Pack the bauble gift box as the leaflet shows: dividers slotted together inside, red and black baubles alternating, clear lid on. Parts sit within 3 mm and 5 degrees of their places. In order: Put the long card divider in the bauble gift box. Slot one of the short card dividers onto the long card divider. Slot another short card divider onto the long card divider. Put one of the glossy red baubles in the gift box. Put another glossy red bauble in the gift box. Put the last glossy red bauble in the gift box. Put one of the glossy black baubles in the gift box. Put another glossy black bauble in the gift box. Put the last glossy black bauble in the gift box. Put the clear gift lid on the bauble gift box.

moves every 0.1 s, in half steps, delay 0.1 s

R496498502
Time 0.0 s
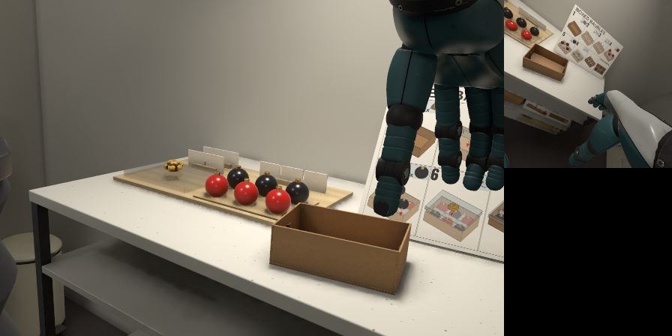C515 R533521332500600500570500572096t515488623i521606624m504606625r487607622l472604602e530427249

Rm500498500
Ri498500500m500481499r500489501l500498501
Ri496500500m500456485r500458494l502476507
Ri495500500m502444462r502436467l506446496
Rm502457456r503448447l507438468
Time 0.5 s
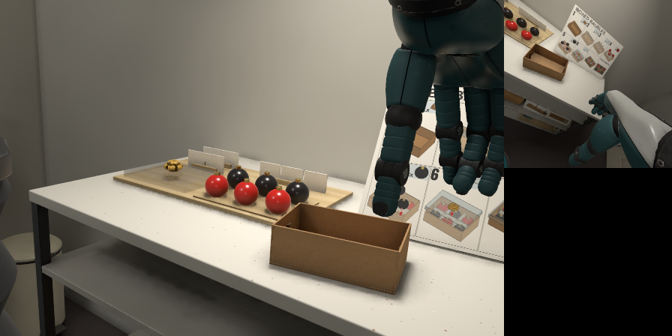C515 R533522332500600500570500571081t515488623i518606624m504563611r488564615l474579609e530427249

Ri498500500m502481468r502477454l504461454
Rr501496475l502488462
Rm500499494r500500493
R499498503t500501500i499499500m500500495r500499497l501500495
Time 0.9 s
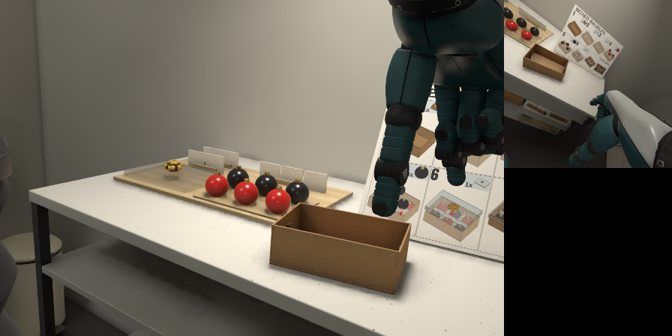C515 R533522332500600500570500571072t515488623i516605624m506544578r490540568l479539562e530427249

R504494512501500502500t500511501i499489501r500500498l500500498
R511486528502500504500t500512501
R515476549505502504500t500515501i500485501l500500499
R512466564507502505500t500513500i500487500
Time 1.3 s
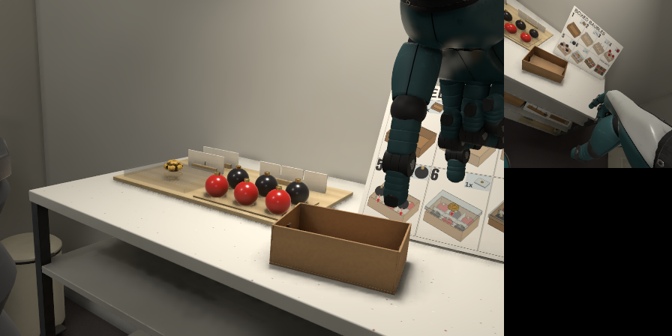C515 R536519336498600502570500571053t515500624i515593625m506544574r490540566l478539560e529420257

R509464563507502505500t500513500i500487500
R507468551506504506500t500513500i500488500
R504478532t500512500i500488500
Rt500510500i500488500
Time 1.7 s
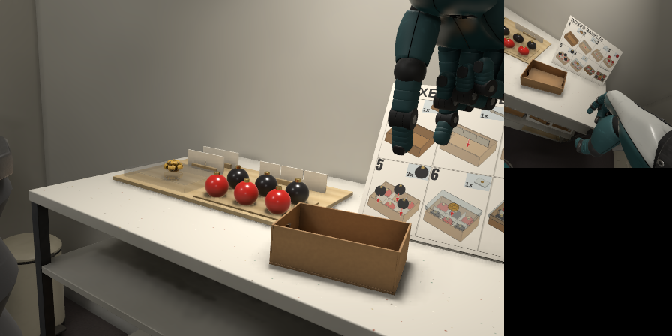C515 R537514347494600505572501570030t515516624i515577625m506544574r490540566l478539560e524408270

Rt500509500i500488500
Rt500509500i500493500
Rt500509500i500495500
Rt500503499i500494499
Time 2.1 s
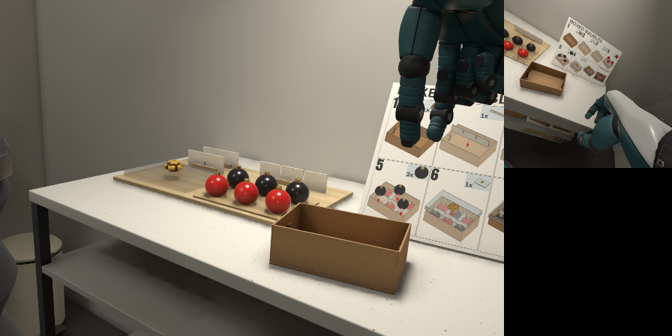C515 R537514347494600506572500570014t515526624i515566625m506544574r490540566l478539560e524408270

Rt501515495i503480494m500500498r500501498l501500498
R495496503t500506498i501493498m500500499r500501500l500500499
R495496503t499499501i499504501m500500501r500500501l501500500
Rt500501501i500501501m500500501r500500501
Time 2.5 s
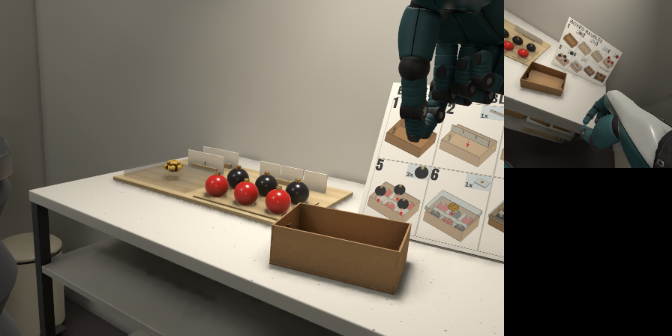C515 R537513347494600505572500570001t515534622i516556623m506544573r490541566l479539559e524408271

R496496502t500496502i499507502m500500501l500500501
Rt500498501
hold
hold
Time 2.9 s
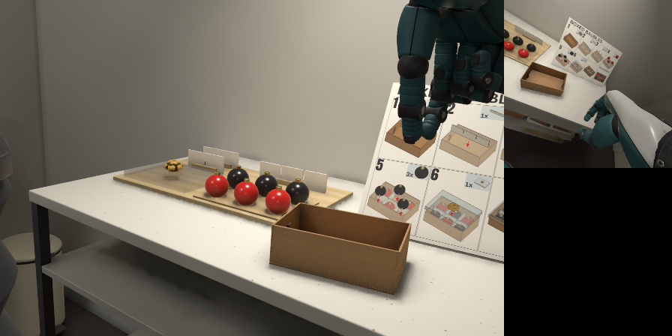C515 R537513348494600505572500570007t515531624i516562625m506544574r490540566l478539560e524407271

B504502504
B512505510
R498500505500500500500 B521508518
R502502512 B529512526
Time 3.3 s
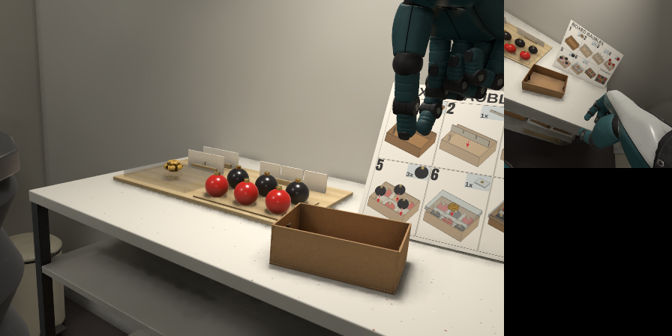C515 R537513354494600506570500572008t515530624i516563625m506544574r490540566l478539560e527407279

R504502513 B535516532
B540518535
B543519537
B543519539
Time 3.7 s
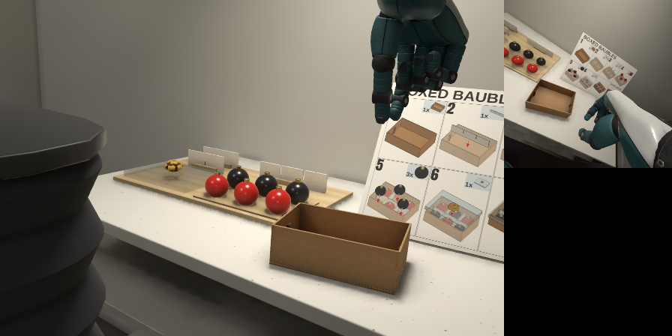C515 R538513384493600505562500578008t515530624i516563625m506544574r490540566l478539560e535407307

B541518538
B538517535
B533515530
B527512524
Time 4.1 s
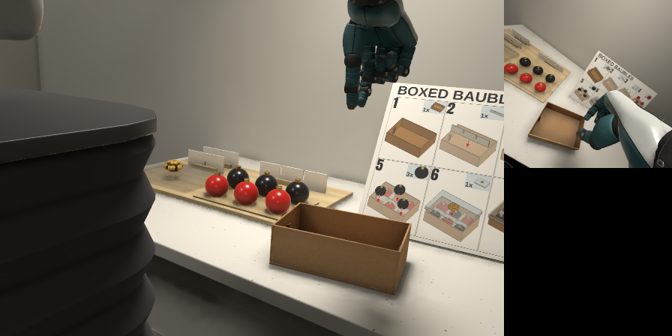C515 R535513413493600504553501585008t515530624i516563625m506544574r490540566l478539560e541408335

B519508516
B510504509
hold
hold
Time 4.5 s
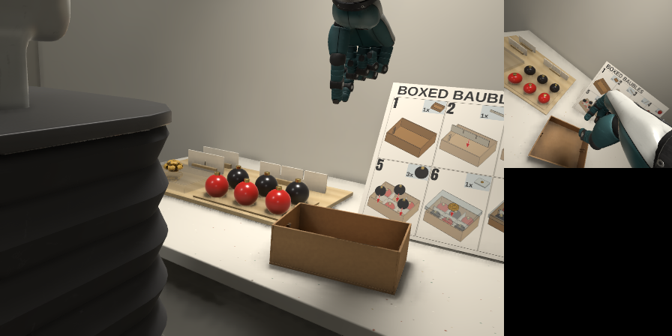C515 R534513422493600504551500586008t515530624i516563625m506544574r490540566l478539560e542408343

hold
hold
hold
R497500505
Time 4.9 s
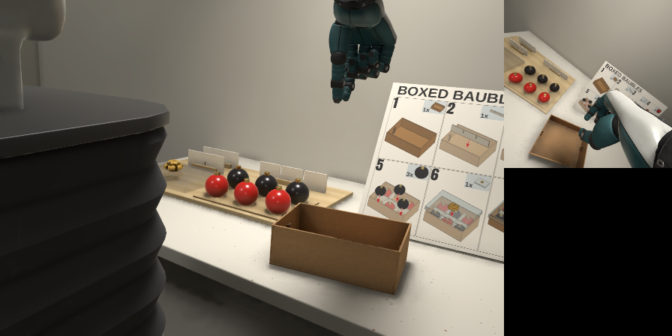C515 R534513421493600504551500586008t515530624i516563625m506544574r490540566l478539560e542408344

R498506500e506514492
R498518498e506526492
R498534498e505542495
R496546499e505552497
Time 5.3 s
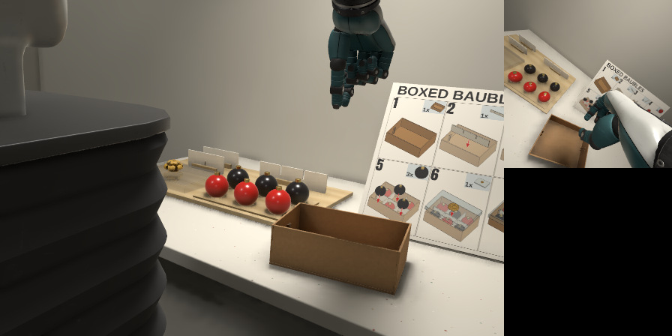C515 R534518421493600504551500586008t515530624i516563625m506544574r490540566l478539560e542412344

R496554501e508558500
R497552503e510556500
R498544502e507552496
R498538500500500500500e506548492
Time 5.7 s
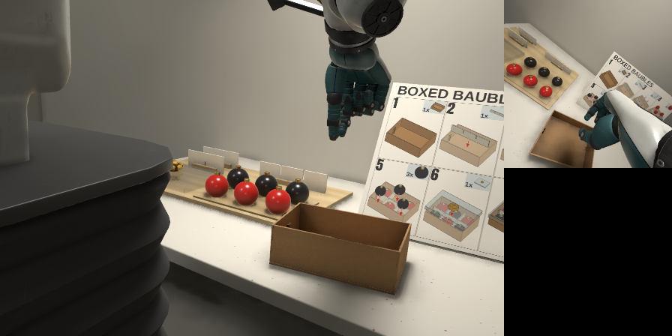C515 R534529422493600504551500586008t515530624i516563625m506544574r490540566l478539560e543423345

R496538499e508548492
R496540499e509548494
R496538501e509548494
R498536500e508546492
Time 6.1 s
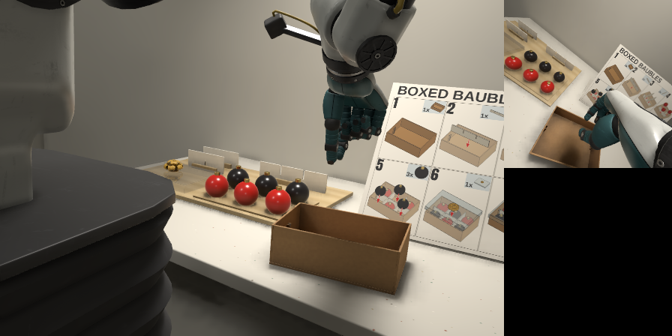C515 R534538421493600504551501586008t515530624i516563625m506544574r490540566l478539560e545432345

R498536500e508546492
R498534500e508546492
R496536499e510548492
R496530499e510546488
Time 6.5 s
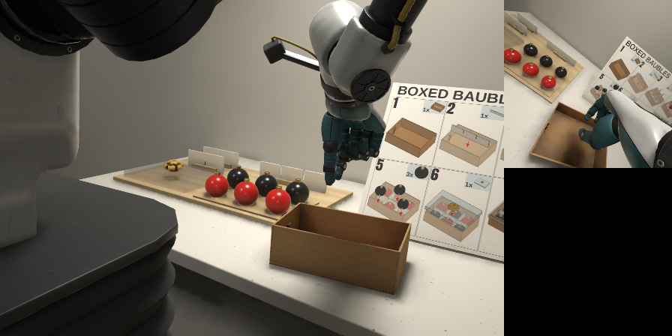C515 R534546422493600504551501586008t515530624i516563625m506544574r490540566l478539560e546441344

R496518499e506538482
Re503522485
hold
hold
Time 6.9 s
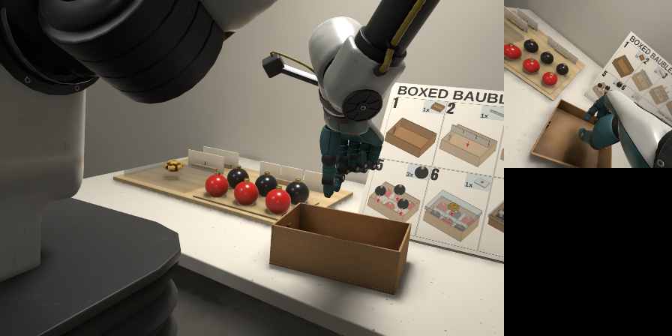C515 R534548421493600504551500586008t515530624i516563625m506544574r490540566l478539560e546445342

hold
hold
hold
E490496
E466485
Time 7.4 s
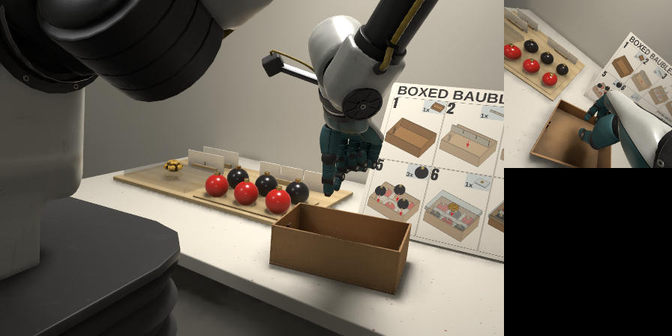C515 R534548421493600504551500586008t515530624i516563625m506544574r490540566l478539560e546445342

E440474
E426468
E436473
hold
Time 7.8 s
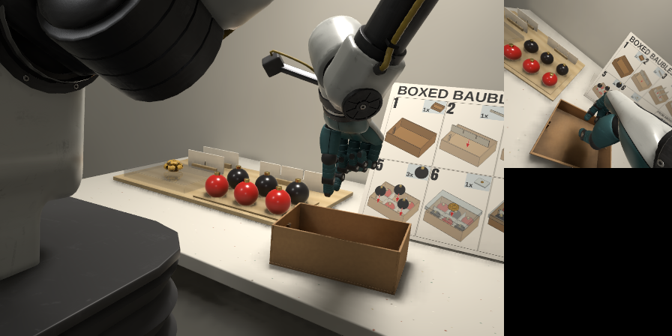C515 R534548421493600504551500586008t515530624i516563625m506544574r490540566l478539560e546445342

hold
hold
hold
hold
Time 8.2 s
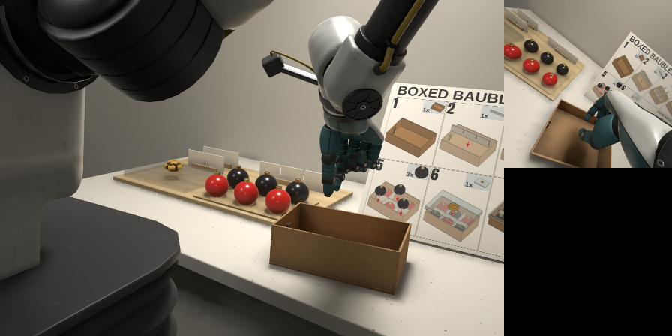C515 R534548421493600504551501586008t515530624i516563625m506544574r490540566l478539560e546445342

hold
hold
R509480511511502503500
R521460522522502505500
R538440530533504508500
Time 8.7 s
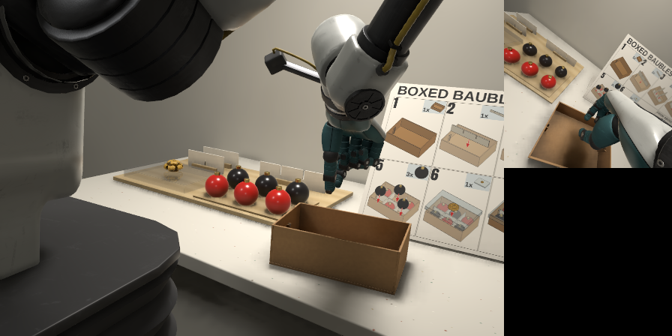C515 R536545424491599511551495586008t515530624i516563625m506544574r490540566l478539560e548448337

R549426533542504507500
R559418529547506508500
R563416522549506507500
R563420515549508507500
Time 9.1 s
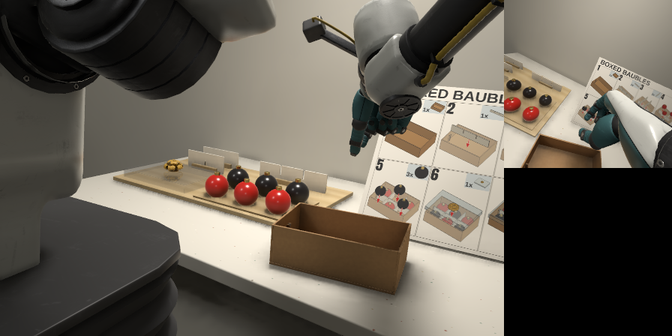C515 R548529431487590541555472579008t515530624i516563625m506544574r490540566l478539560e554463318

R566422508548508505500
R566430499548510505500
R567434494548510505500
R565442487548514505500
